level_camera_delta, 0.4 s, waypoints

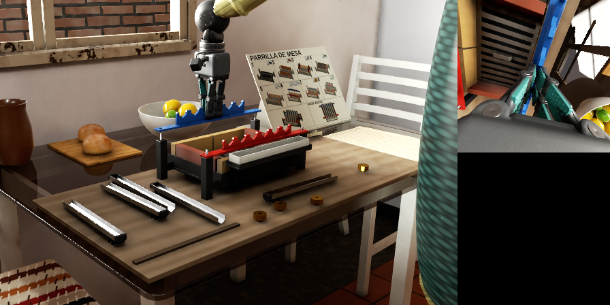R -39 327 1414, 0 100 1, -67 -1 74, 6. Base. Camera 515, 0 30 95, 100 -2 0

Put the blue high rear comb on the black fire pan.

R500502498499499499494
